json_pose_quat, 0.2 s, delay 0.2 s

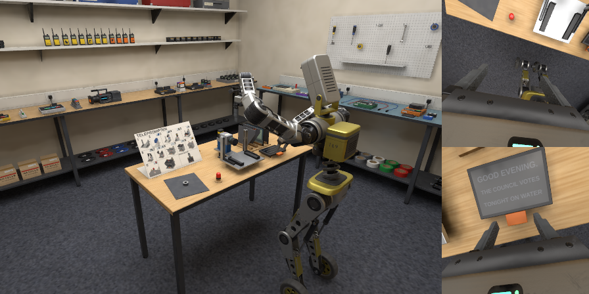R 438 -211 68, 34 -4 -94, -12 -99 0, 74. L 350 300 437, 0 0 -100, 0 -100 0, 110. Base. Camera -604 1363 874, 67 -63 -39, -68 -73 -1
{"right": {"position": [0.438, -0.211, 0.068], "rotation": [0.010, 0.983, -0.060, 0.175], "gripper": 0.074}, "left": {"position": [0.350, 0.300, 0.437], "rotation": [0.000, 1.000, 0.000, 0.000], "gripper": 0.110}, "base": [0.000, 0.000, 0.000]}

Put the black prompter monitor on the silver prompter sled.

{"right": {"position": [0.442, -0.212, 0.032], "rotation": [0.013, 0.983, -0.055, 0.172]}}
